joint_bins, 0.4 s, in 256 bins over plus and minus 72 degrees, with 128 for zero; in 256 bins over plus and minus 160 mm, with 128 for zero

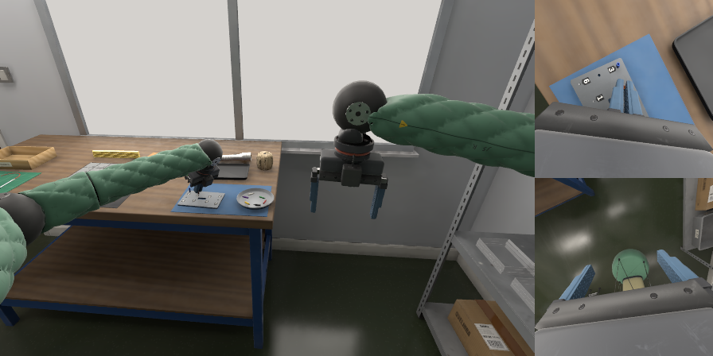R joints 96 36 -81 118 -81 98 -98, 639 -49 230, 0 0 -100, 0 -100 0, 110. L joints 77 46 -79 80 50 -89 89, 972 443 30, 29 42 -86, 82 -57 0, 4. Torso joints 616. Camera 156 18 551, 86 17 -47, 19 -98 0

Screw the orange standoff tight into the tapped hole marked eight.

128 128 128 128 128 128 128 255 128 141 127 136 147 166 54 1 128
